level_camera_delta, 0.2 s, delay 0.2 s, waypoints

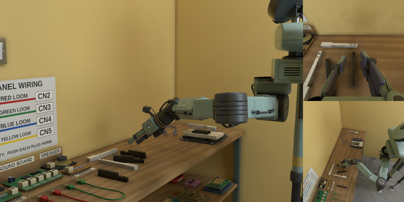R -71 364 1481, -68 60 43, 54 0 84, 40. Base. Camera 440, 0 14 99, 100 0 0

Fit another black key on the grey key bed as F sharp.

R500526500500500500481 B500500500
